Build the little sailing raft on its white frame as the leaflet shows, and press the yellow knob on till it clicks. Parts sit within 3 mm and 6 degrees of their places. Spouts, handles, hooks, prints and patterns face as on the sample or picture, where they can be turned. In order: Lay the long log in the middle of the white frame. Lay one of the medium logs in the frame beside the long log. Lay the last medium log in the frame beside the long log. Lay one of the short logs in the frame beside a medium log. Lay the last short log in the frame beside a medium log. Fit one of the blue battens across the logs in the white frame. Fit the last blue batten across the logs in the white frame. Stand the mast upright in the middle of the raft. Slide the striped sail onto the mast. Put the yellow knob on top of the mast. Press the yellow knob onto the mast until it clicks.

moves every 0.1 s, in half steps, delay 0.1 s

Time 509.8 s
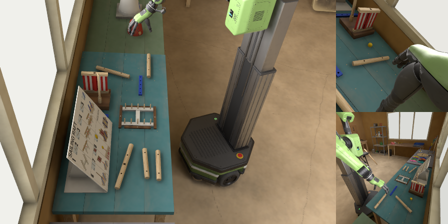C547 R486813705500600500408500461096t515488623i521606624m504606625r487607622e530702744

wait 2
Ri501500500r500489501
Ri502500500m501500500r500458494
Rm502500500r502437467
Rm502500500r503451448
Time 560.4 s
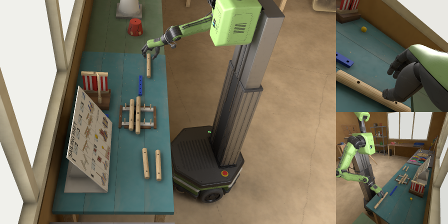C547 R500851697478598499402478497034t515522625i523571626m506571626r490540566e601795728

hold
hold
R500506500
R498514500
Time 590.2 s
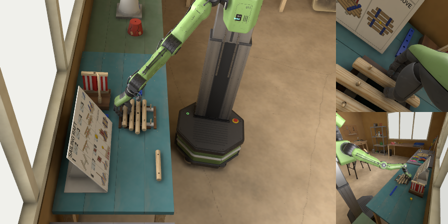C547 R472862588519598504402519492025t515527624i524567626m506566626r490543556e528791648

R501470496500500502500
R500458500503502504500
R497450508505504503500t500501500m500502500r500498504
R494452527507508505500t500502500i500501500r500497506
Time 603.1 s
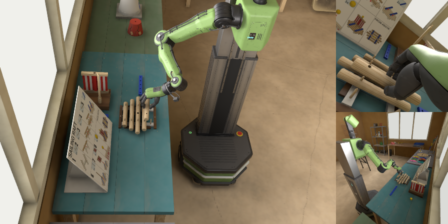C547 R504847589477597500403477498019t515529624i524563625m506564625r490543556e520792660

R519502505
R506502501
hold
hold
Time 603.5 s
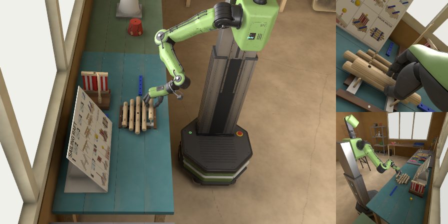C547 R507848590478598500403478497019t515529624i524563625m506564625r490543556e520792661

R502498500500500500500t502513496m500495499
hold
R504496497498498500500
hold
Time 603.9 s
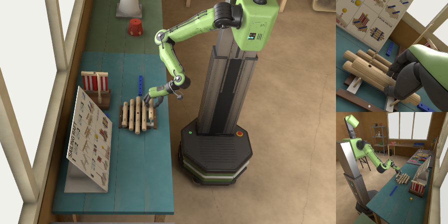C547 R507848590478598499403478497019t515530624i524564625m506564626r490543556e520793661

hold
hold
R500496500
R500494500
R502490500502500502500
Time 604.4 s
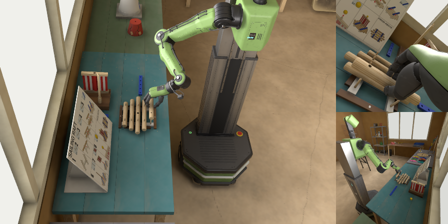C547 R507847589478597498403478496019t515530624i524564625m506564626r490543556e519792661

R502488500
R500486500502500502500
R500488500503500504500
R500490500
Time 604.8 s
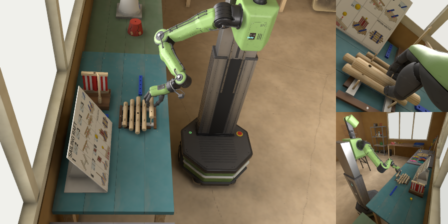C547 R507844589476597500403476496019t515530624i524564625m506564626r490543556e519792660

R502492498
hold
hold
hold
R500504502
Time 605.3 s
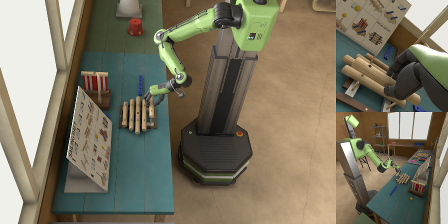C547 R507843589475597501403475496019t515530624i524564625m506564626r490543556e519791659

R500516502e500516500
R500534500e500534500
R500546498e502546500
R502554498e502548502
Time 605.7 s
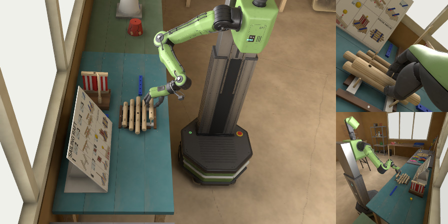C547 R507849590475597501403475496019t515530624i524564625m506564626r490543556e519795660

R502554500e502548502
R502548500e502546500
R502540500e500542498
R502528500e497536496
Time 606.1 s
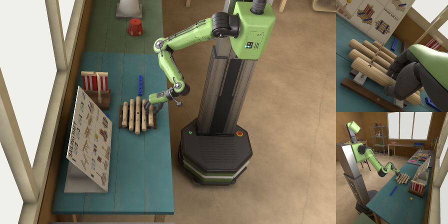C547 R507861589476597501403476496019t515530624i524563625m506564626r490543556e519808660

Re498518498
hold
hold
hold
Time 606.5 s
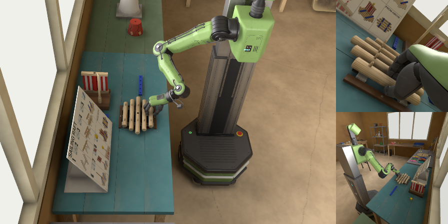C547 R507862589475597501403475496019t515530624i524564625m506564626r490543556e519810659

R500502500
Rt501509498i499495499m500495498
Rt500503499i500498499m500498499
Rt500499500i500501500m500501500
Rt500498500i500502500m500502500
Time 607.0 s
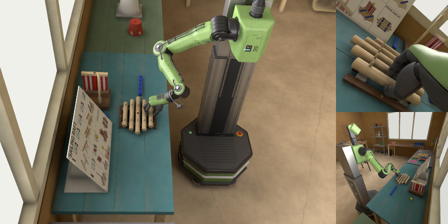C547 R507862589475597501403475496020t515529624i523564625m507564626r490543556e519810659

Rt500497500i500504500m500504500
hold
hold
Rm500503501
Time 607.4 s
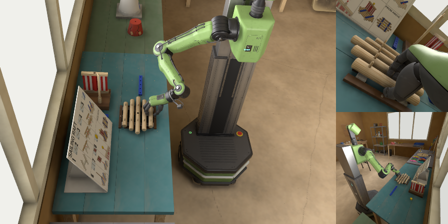C547 R507862589475597501403475496026t515526624i524567625m507566625r490543556e519810659

Rm500503501
Rm500504501
hold
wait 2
R500496500m500503501
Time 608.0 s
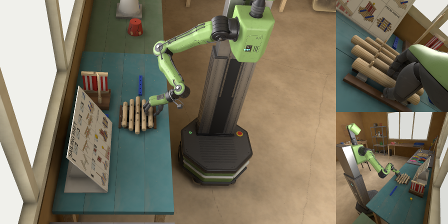C547 R507862589475597501403475496028t515526624i524568625m506568626r490543556e519810659

R500482500e500484500
R500466500e500466500
R500454500m500500499r500499503e500454500
R500452502m500498499r500499505e498454500
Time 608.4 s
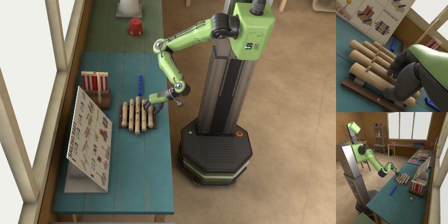C547 R507857589475597501403475496029t515526624i524568625m506571626r490543556e519806659

R500454500r500499505e498454500
R498468500r500499506e500464502
R498486500r500499505
Rr500499504
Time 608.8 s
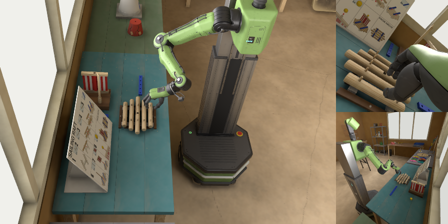C547 R507849589475597501403475496028t515526624i524568625m506569625r490541563e519797659

hold
R502498500
hold
R500498500i500501500
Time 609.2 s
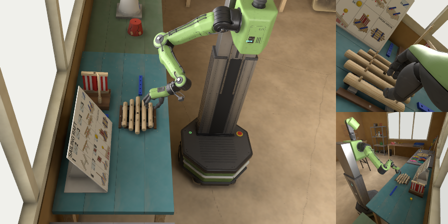C547 R507849589475597501403475496028t515526624i524568625m506569625r490540566e519797659

R495498493500496500500t500505499i500498500m500497499
R487496482496490503500t500501500i500499500m500499500
R477490467493480505500t500506499i500497500m500497499r500500499
R467486456493472505500t500498500i500501500m500501500r500500501
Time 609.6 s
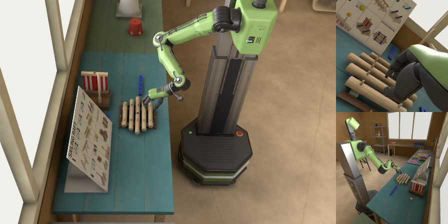C547 R505848586474597497404474491024t515528624i524567625m506567625r490540566e518795659

R468484448493468505500i500501500m500501500r500500501
R472482443491466505500t500497501
R478480445493464505500
R484480446494464503500
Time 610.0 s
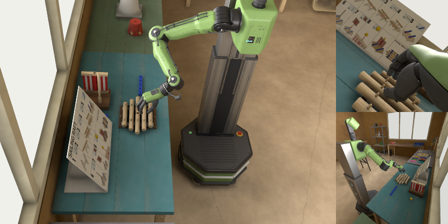C547 R498844574472595485410469470026t515526624i524567625m506568625r490540567e511785657

R488482447494462503500
R494480446496462501500
R501482449498464500500
R507484452500464500500
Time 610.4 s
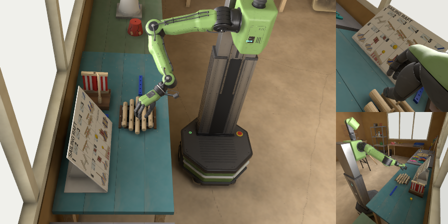C547 R497840562476594475423466447026t515526625i524567625m506568625r490540567e506772652

R510484456502462498500
R508488460504464497500
R494502473508466501500
R472518486512468502500
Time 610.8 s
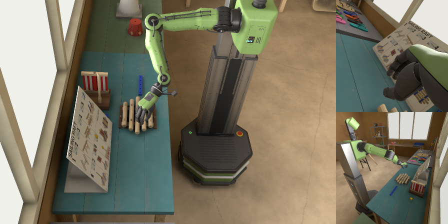C547 R498838553484595472440468427026t515526625i524567625m506568625r490540567e503759645

R442532504515470506500
R420538522517472508500
R410536535518472510500
R409528543518472510500
